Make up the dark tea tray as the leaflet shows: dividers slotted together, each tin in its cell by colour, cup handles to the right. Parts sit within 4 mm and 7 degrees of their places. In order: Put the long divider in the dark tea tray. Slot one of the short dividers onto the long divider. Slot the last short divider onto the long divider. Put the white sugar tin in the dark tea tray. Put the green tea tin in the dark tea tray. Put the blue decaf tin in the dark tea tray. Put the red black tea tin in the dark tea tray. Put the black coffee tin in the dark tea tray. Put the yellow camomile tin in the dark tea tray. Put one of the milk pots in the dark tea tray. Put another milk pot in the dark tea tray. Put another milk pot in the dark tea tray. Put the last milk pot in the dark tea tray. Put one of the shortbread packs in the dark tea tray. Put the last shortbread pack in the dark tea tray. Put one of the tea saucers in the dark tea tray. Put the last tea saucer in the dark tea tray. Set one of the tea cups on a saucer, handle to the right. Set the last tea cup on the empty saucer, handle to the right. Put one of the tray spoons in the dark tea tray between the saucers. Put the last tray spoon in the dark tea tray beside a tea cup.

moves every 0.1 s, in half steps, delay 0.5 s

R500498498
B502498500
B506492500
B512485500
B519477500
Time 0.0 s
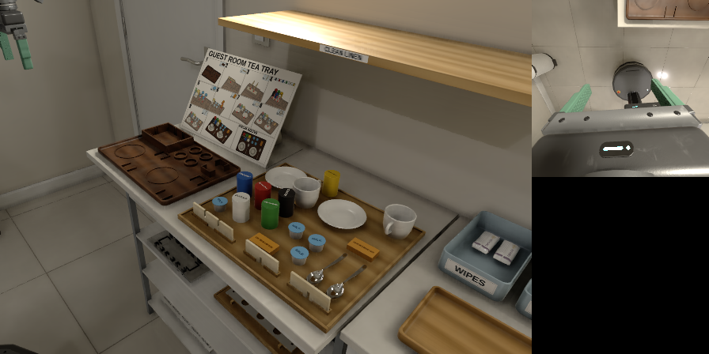C531 R343569509500600500576500435110e304482430

B525470500
B529463500
B533458500
B537454500
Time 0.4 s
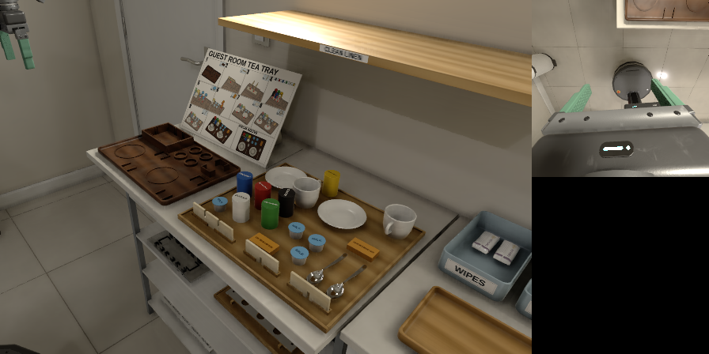C531 R344569509500600500576500435110e305482430

B540451500
B542448500
B542447500
B542447500
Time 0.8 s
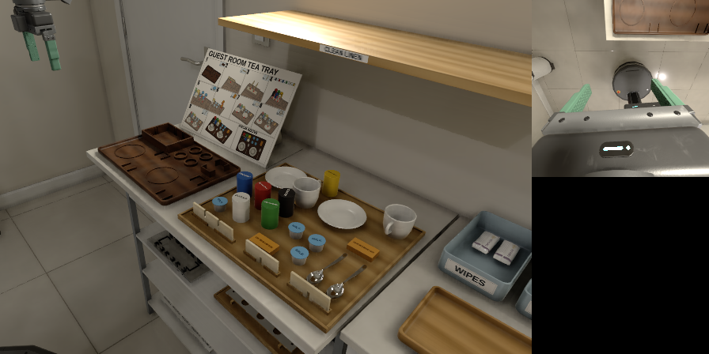C531 R364569508500600500576500435110e321482430

B542448500
B540450500
B537454500
B533459500
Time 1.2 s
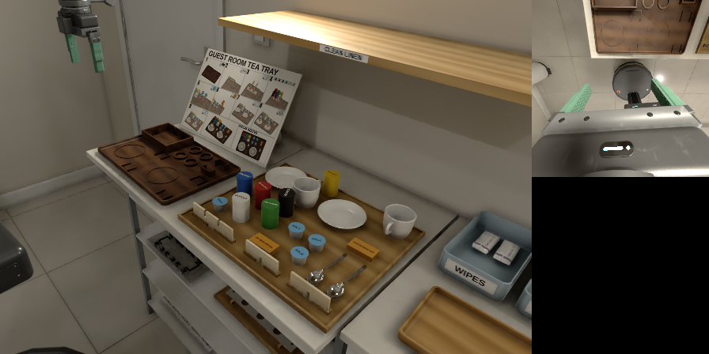C531 R388569507500600500576500435110e349482429

B529464500
B524470501
B519477501
B513485500
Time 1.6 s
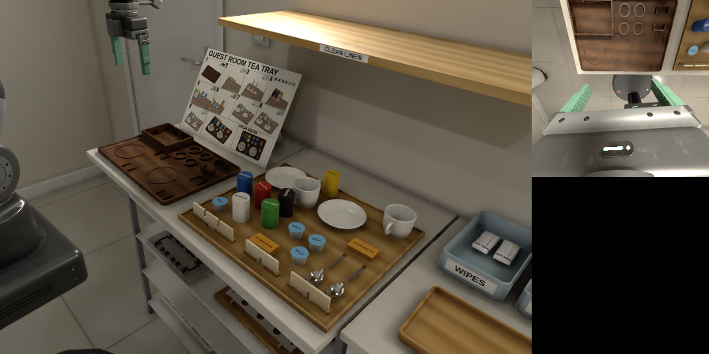C531 R418569506500600500576500435110e378482428

R496500500 B506492499
hold
hold
hold
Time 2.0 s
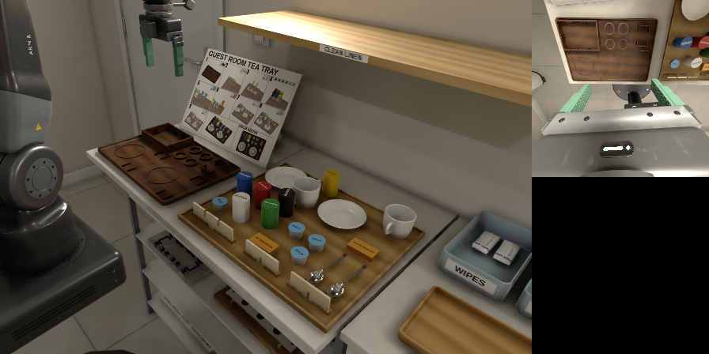C531 R440569505500600500576500435110e398482427

hold
hold
hold
R500500496500498500490
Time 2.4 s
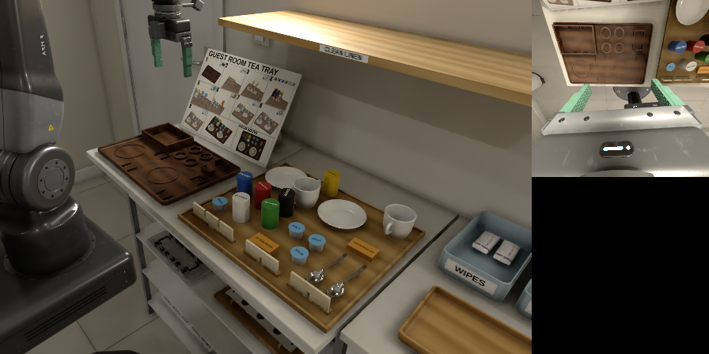C531 R444569505500600500576500435110e404482427

R507510482500492500500
R514522467500482500474
R521534451500474500500
R525542441500468500460
R528544438500464500476
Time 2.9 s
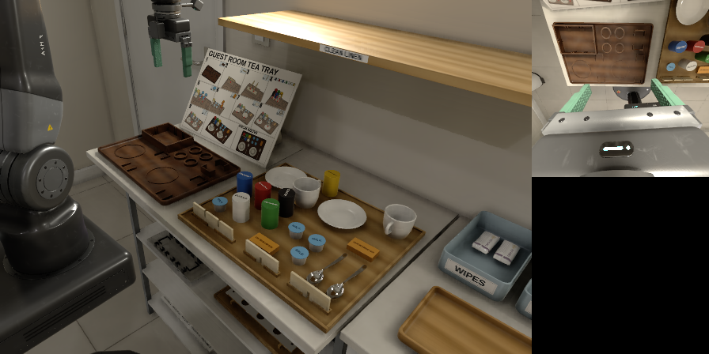C531 R444569505500600500576500435110e404482427

R528544438500464500480
R528546438500464500500
R528546436500464500484
R528544436500464498500
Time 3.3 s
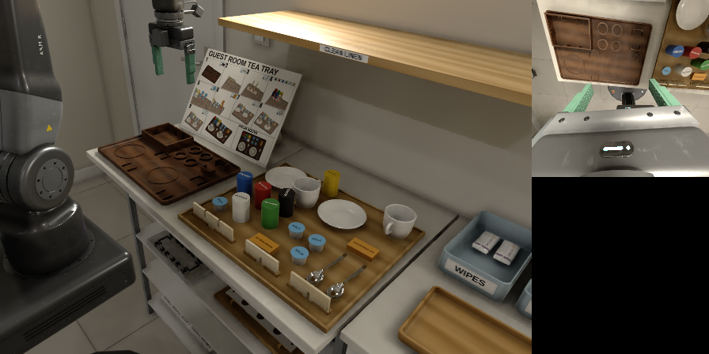C531 R447574499500600500583500444092e404481424

R528544438500466498485
R528544440500466500500
R528546438500464500500
R528546438500464498500
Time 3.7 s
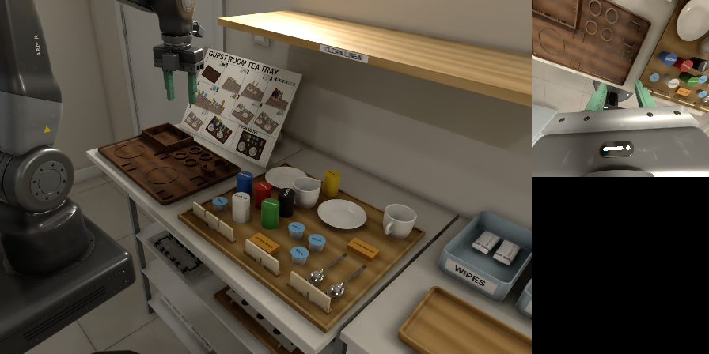C531 R453584486499600500595501469051e405480420

R528544438498464498500
R528544438498464498500
R528546438500464500500
R526546437500464500500
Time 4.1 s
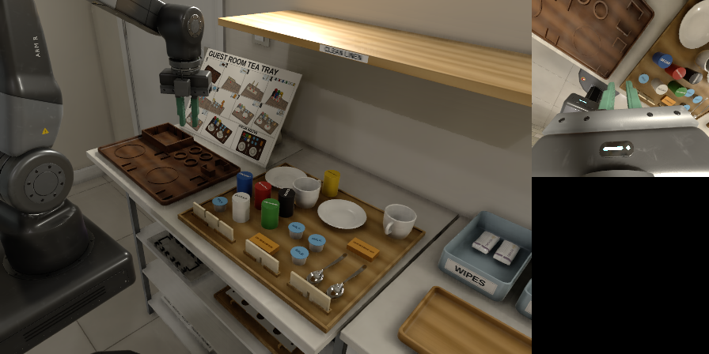C531 R458593474500600500600500492020e407480419

R528546440500464498500
R528544440500464498500
R525544441498464500500
R521544451498466500500
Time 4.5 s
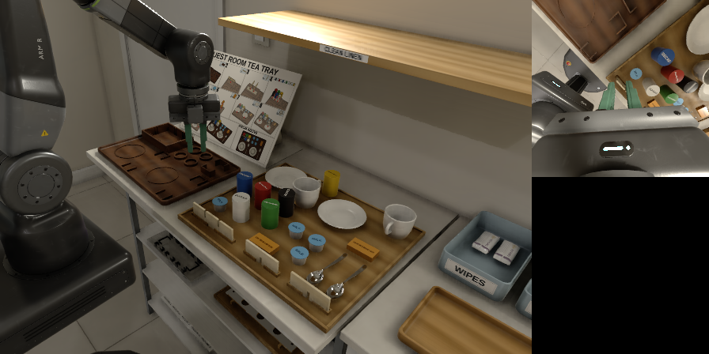C531 R465604458500600500597500523020e411481420

R516544461500466498500
R510538475500474498500
R505530486498482498500
R500518496
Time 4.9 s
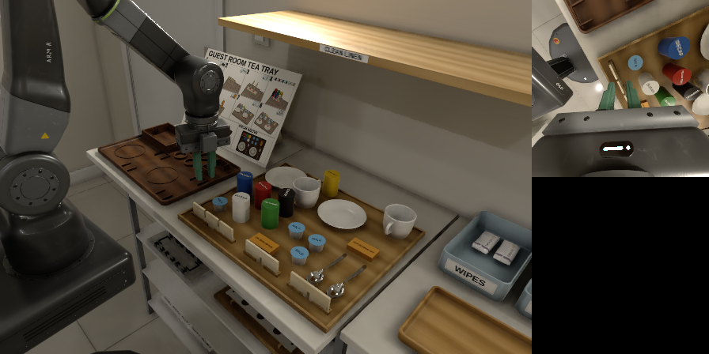C531 R471614445500600501588500548020e419483422

R498506500500498500500
hold
hold
hold
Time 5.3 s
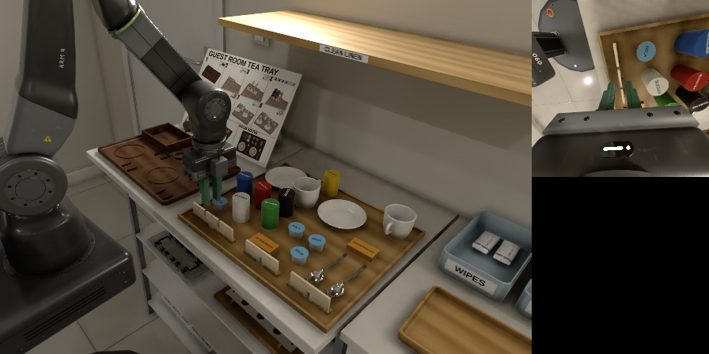C531 R475624436500600500574500568020e429486425

hold
hold
R498498498
hold
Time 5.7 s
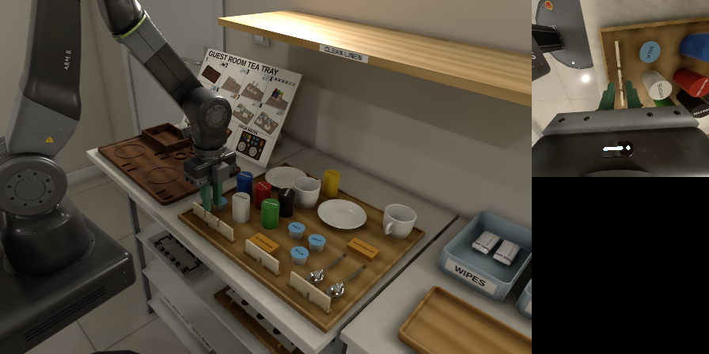C531 R475626436500600500571500571020e431487426

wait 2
R496522502
R496544502
R498550502
R500544500
R498526500
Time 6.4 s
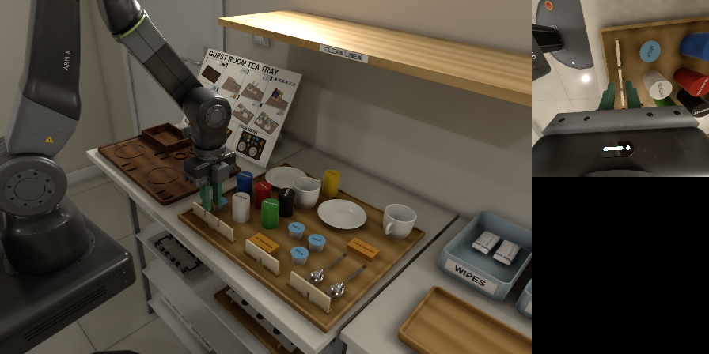C531 R475626436500600500571500571020e431487426

hold
hold
R498498498500500500481
hold
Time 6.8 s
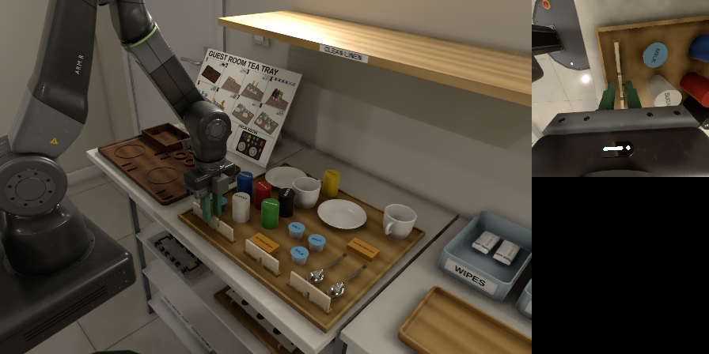C531 R475635436500600500571500570020e437490430

hold
hold
hold
hold
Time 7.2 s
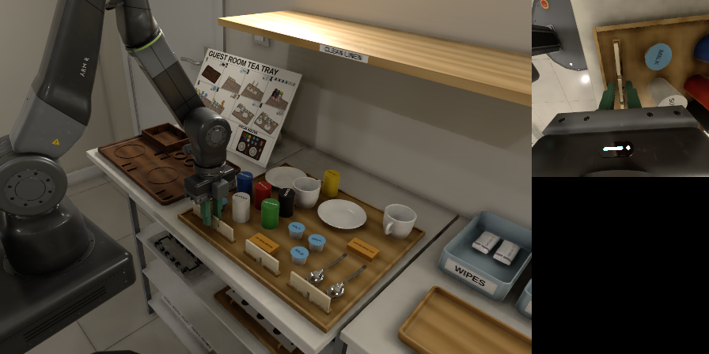C531 R475637436500600500571500570020e441492433

hold
hold
R498480500
R498462504
R489456519
